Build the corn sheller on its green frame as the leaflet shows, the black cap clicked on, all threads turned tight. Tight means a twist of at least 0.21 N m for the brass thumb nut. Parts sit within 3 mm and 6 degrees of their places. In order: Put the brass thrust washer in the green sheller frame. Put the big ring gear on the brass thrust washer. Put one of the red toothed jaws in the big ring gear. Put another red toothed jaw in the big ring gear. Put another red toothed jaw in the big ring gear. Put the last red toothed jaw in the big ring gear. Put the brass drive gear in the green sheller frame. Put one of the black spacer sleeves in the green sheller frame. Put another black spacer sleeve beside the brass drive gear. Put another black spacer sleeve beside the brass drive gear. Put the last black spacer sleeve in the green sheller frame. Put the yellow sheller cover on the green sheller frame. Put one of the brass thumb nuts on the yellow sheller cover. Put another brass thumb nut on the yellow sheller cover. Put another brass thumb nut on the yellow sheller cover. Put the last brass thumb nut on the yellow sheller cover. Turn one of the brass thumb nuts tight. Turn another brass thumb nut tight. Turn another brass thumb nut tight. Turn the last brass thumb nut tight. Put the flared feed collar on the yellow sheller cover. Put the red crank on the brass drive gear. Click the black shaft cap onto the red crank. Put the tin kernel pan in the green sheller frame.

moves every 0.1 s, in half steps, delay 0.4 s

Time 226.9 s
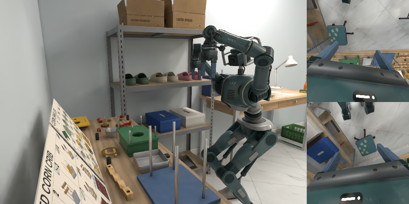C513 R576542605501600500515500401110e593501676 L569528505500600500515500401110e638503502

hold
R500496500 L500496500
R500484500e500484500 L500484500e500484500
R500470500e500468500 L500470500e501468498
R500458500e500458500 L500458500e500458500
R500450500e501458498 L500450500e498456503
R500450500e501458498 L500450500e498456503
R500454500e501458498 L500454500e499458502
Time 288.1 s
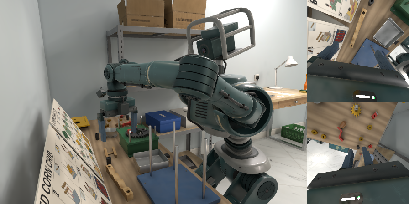C513 R442566592488599499420491559027e521533584 L469568408500600500576500565110e522513355

R490536536496538502500
R491540532495536504500
R492546530495538504500
R493550528495538501500
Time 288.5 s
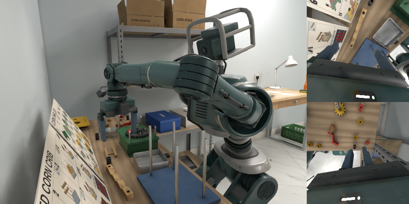C513 R440571602487599500441492580027e518533583 L469568408500600500576500565110e522513355

R492552525495536501500
R493554524495536504500
R495556525495538504500
R494556526493538503500
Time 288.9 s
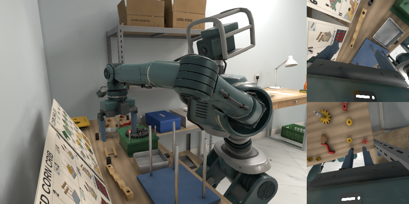C513 R438581609485599500467494594027e517536583 L469568408500600500576500565110e522513355

R491554523493536503500
R494542518495528501500
R497528512497518501500
R499512506499510502500
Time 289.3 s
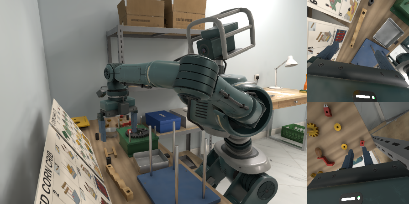C513 R437593614483598501495498600027e515539582 L469568408500600500576500565110e522513355

hold
hold
R502502504
hold
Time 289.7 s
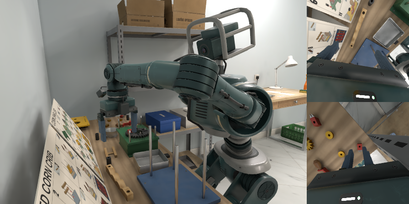C513 R435601617482598501513501599027e510542580 L469568408500600501576500565110e522513355

hold
hold
hold
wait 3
R504522505498508496500
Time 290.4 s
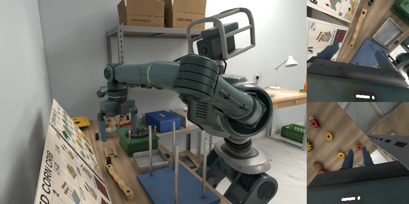C513 R435601618481598503514500599027e511542580 L469568408500600501576499565110e522513355

R505542508496518495500
R507552509496516495500
R507550509497510498500
R504544505
R505536503
R503524502495498497472
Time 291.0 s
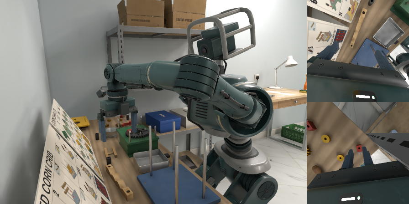C513 R435606618483598504522500597027e509544579 L469568408500600501576499565110e522513355

hold
hold
hold
hold
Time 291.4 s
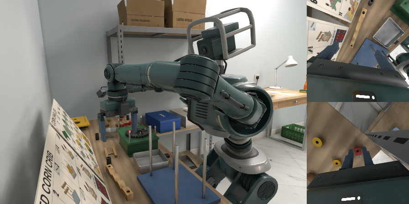C513 R435613618483598505526499597027e509547578 L469568408500600501576500565110e522513355

hold
R505476499495494497500
R508444491495490497500
R514420469499480497500
R519418444501468494500
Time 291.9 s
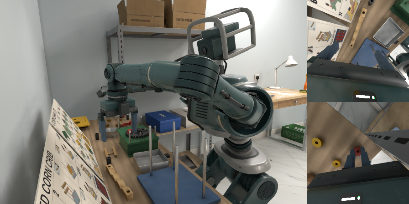C513 R435613619483598506526499596017e508547578 L469568408500600501576500565110e522513355

R522424436501462494500
R523430434501462494500e536480517
R524428433503462495500
R524426433500462496500
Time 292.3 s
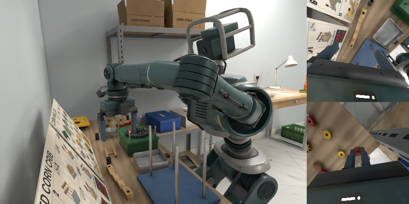C513 R438601614485599503516500599017e513543581 L469568408500600500576500565110e522513355

R523430434500462496500
R524430433500462496500
R524434433500462496500
R524440428500462496500
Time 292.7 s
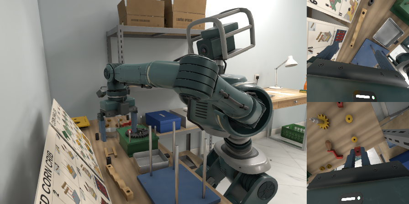C513 R442585600488599501487498599017e522539586 L469568408500600500576499565110e522513355

R524448424500462496500
R525458422499462497500
R527466419498462496500
R528474417498462496500
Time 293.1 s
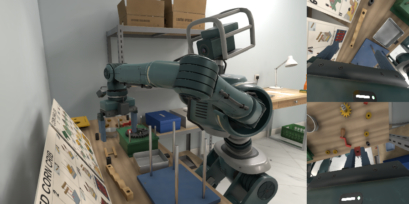C513 R447571585491600498460498592017e524537587 L469568408500600500576500565110e522513355

R530484411499462497500e498484496
R529492408499462497500e498484496
R530496406497462498500e490490494
R530500406497464498500
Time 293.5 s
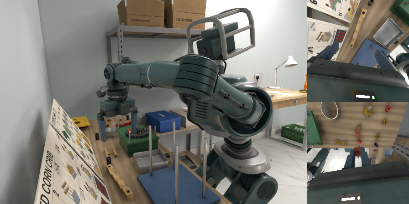C513 R452563570494600496438499579017e524536586 L469568408500600500576500565110e522513355

R530502406497464498500
R532504407497462498500
R529508408497462498500
R529514408496464500500
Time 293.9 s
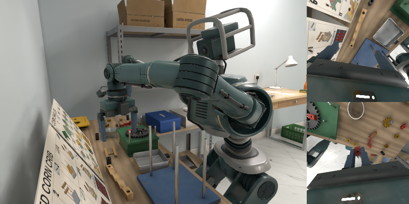C513 R459560548498600494416501555017e522533585 L469568408500600500576500565110e522513355

R529518408496464500500e473480479
R530522411496462500500
R529526412496462500500
R529532412496464500500
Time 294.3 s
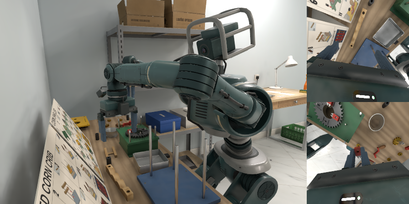C513 R466562527501600492404503529017e518530582 L469568408500600500576500565110e522513355

R528534414495464501500
R528538414495462501500e458490461
R528540414495464501500e457490456
R527542416495466501500e454494452
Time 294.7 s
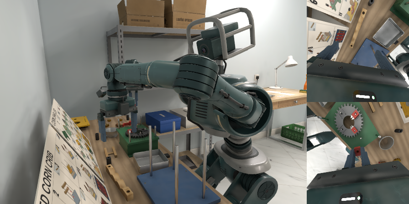C513 R473567507504599490400504501017e510527577 L469568408500600500576500565110e522513355

R523546425495468501500e457504456
R519546441495474501500e465508461
R509540468495486501500e481510477
R502528489497496501500
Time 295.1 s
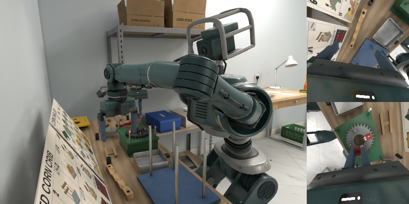C513 R479576488506599488404502473017e501524568 L469569408500600500576500565110e522513355

R500514500
hold
hold
hold
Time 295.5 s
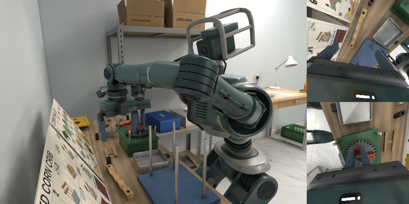C513 R482585478507599485409501458017e493526560 L469568408500600500576500565110e522513355

hold
R497502498
R496506495498502499500
R498512496
R500512500
R500512500
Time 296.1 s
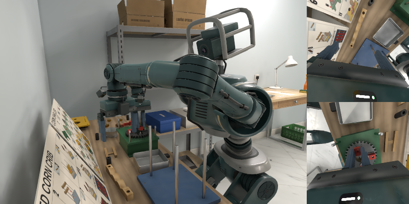C513 R482586478507599485409500458017e493526560 L469568408500600500576500565110e522513355

R500514500
hold
R500502500499500502500
hold
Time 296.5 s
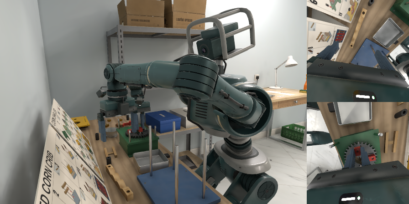C513 R482588477508598484409500459017e493527560 L469568408500600500576500565110e522513355

hold
R500500500
hold
hold
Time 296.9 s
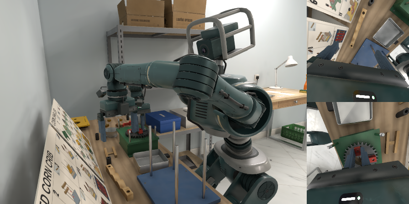C513 R482590477507598484409500459017e492528560 L469568408500600500576500565110e522513355

R500504500
R500508500
R500510500
R500508500500500500510
R500506500
R500502500
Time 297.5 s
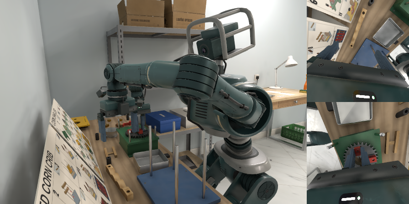C513 R482591477507598484409500459017e492528560 L469568408500600500576500565110e522513355

hold
R499496502
R495474509500504500500
R486454520502510501500
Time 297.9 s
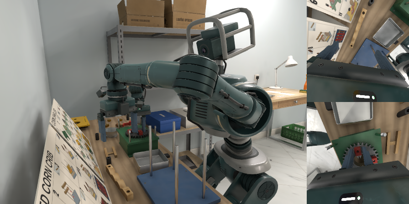C513 R482592477507598484409500459027e492529560 L469568408500600500576500565110e522513355

R470460543503520502500
R456478562504530505500
R448486572502536504500e539502544
R448486572502538504500
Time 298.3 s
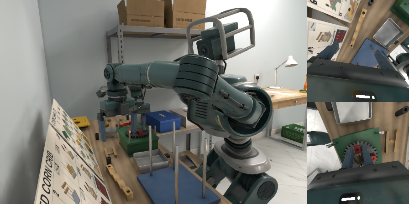C513 R481588479507598484408500461027e493529561 L469568408500600500576499565110e522513355

R448488572503536507500
R450490573503536507500
R450490573501536505500
R448490572500536504500
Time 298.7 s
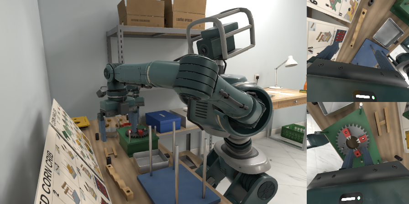C513 R471583492500599485401498483027e500528568 L469568408500600500576500565110e522513355

R447492573499536506500
R447494573500536507500
R447498573499536506500e521504515
R448498572499536506500
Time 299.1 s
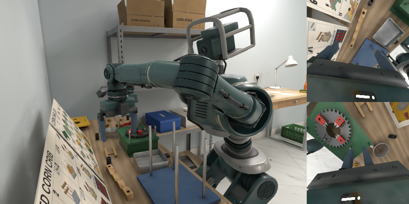C513 R460581508492599487401494511027e507530576 L469568408500600500576500565110e522513355

R450498573498536508500
R450500573496536507500
R448500572495536509500
R445502572495536509500
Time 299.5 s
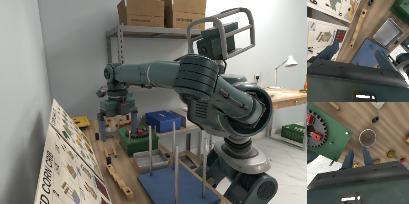C513 R449580525485598489408490538027e512533580 L469569408500600500576499565110e522513355

R448506572493534508500
R449510570493534508500
R451514571493536508500
R452520569492534509500
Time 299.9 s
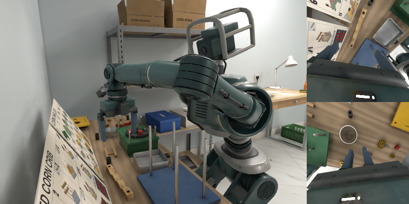C513 R437580540477597492423487562027e515535582 L469568408500600500576500565110e522513355

R451524566492534509500e493502496
R452528565492534509500e488500493
R452530565489534510500
R454536566489534510500
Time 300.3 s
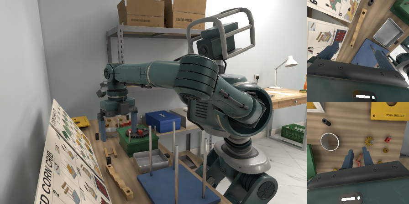C513 R426582556470595493442487581027e515536582 L469568408500600500576500565110e522513355

R455540564489534510500
R454540561489532510500
R455538560488532509500
R458536554488528509500
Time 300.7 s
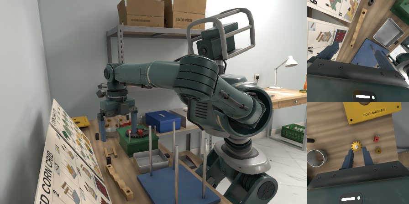C513 R416589571462592495466491594027e512537580 L469568408500600500576500565110e522513355

R469526540490520508500
R484514523495512504500
R494506510499506502500
R496502502
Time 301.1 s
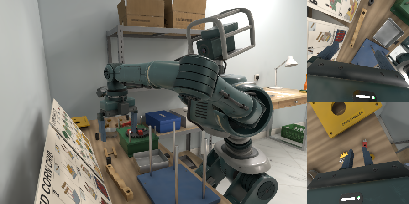C513 R406598584455589498491498600027e506541577 L469568408500600500576500565110e522513355

hold
hold
hold
R499520502500506500500
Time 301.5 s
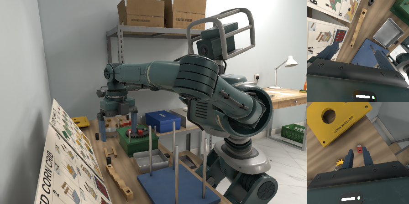C513 R403601589452588498499501600027e502544573 L469568408500600500576500565110e522513355

R498540503502510501500
R497548501502508501500
R498544499500506500500
R500536500
R500526500
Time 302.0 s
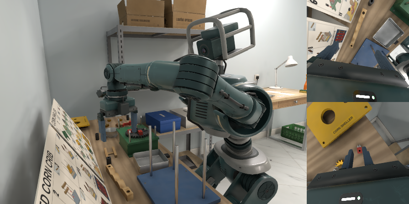C513 R403602589452588499501501600027e502544573 L469568408500600500576500565110e522513355

R500512500
R500504500
hold
R500500500500500500473
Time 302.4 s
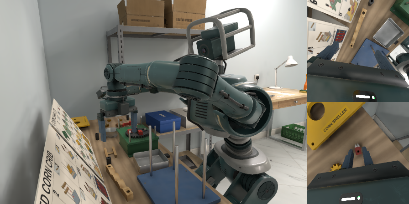C513 R403611589452588502505500600027e501548572 L469568408500600500576500565110e522513355

hold
hold
hold
hold
hold
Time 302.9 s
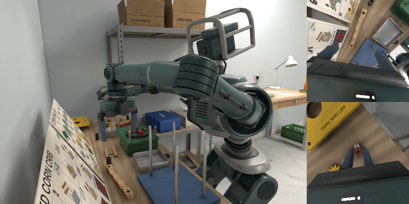C513 R403613589452588502505500600027e500549572 L469568408500600500576500565110e522513355

R501472498
R500444493
R500428469
R499426446e511456509
R499426434
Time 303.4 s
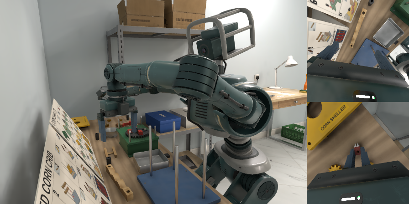C513 R403613589452588502505500600017e500549572 L469568408500600500576500565110e522513355

R499428432
R499430432500500500500
R499430432
R499440439
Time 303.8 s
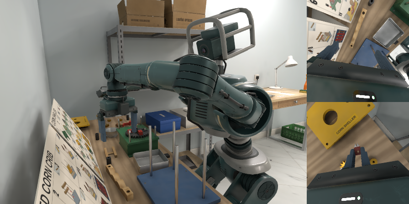C513 R402599583452588502505500600017e503541574 L469568408500600500576500565110e522513355

R499456455
R500476477
R500492493
hold
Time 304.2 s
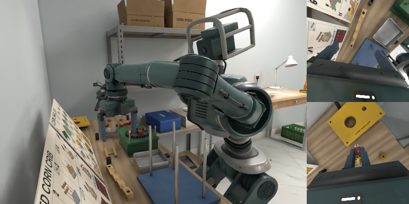C513 R402584568452588503506500600017e504534573 L469568408500600500576500565110e522513355

hold
B500500499
B500499490
B499498474
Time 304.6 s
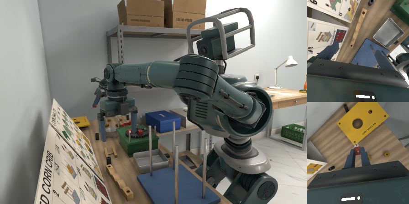C513 R402577562452588503505500600017e503532572 L469568408500600500576500565110e522513355

B499498456
B498497444
B498496439
B498496443
B499497451
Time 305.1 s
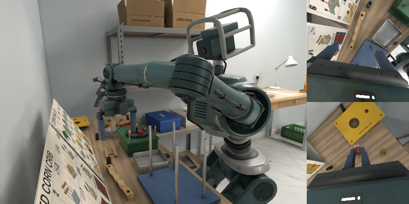C513 R405577568452588504509500600017e507532575 L467569412500600501579499562110e518513357

B499499467
B500500485
hold
hold
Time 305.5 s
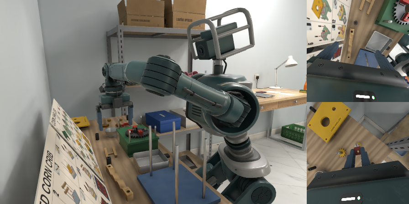C513 R427578598453588512526500597017e528532587 L461568434500600500588500547110e502513371

hold
hold
R513500470500494500500
R528500437499488497500
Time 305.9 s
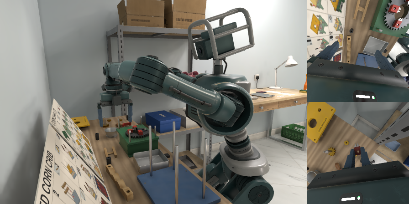C513 R436578608454588515532500595017e536532590 L460568442500600500591500542110e496513376

R537500415499484497500
R541500403499482497500
R545500397499480497500
R545500397499480497500
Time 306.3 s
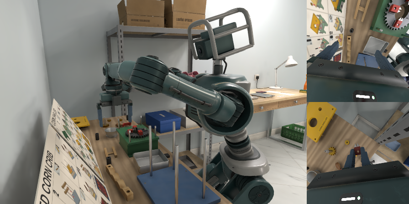C513 R437578605454588515530500595017e537532591 L459569442500600500591499542110e496513376

R545500397499480497500e516498505
R545500397499480497500e511492502
R544500398499480497500
R545500397499480497500
